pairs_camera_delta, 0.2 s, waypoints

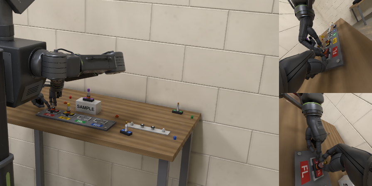R -438 54 1827, -6 95 31, -35 -31 88, 0, tips 3 32 105, 22 46 105, 5 38 57, -8 35 51, -18 34 46. L -515 85 1853, 17 93 32, -98 18 -1, 0, tips 28 -66 79, 24 -94 101, 4 -34 54, -8 -32 50, -18 -32 46. Base. Camera 1567, 5 -95 -31

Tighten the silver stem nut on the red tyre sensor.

R: position x=+0 y=+0 z=+0 grip=+1 thumb thumb_x=+12 thumb_y=+7 thumb_z=-1 index index_x=-4 index_y=-9 index_z=-3 middle middle_x=+0 middle_y=+0 middle_z=+0 ring ring_x=+0 ring_y=+0 ring_z=+1 little little_x=+0 little_y=+0 little_z=+0 | L: position x=+0 y=+2 z=+1 rotation rx=+0.0 ry=-0.2 rz=+0.6 thumb thumb_x=+0 thumb_y=-1 thumb_z=+0 index index_x=+0 index_y=+6 index_z=+2 middle middle_x=+0 middle_y=+0 middle_z=+0 ring ring_x=+0 ring_y=+0 ring_z=+0 little little_x=+0 little_y=+0 little_z=+0 | base forward=+0 left=+0 turn_left=+0.0
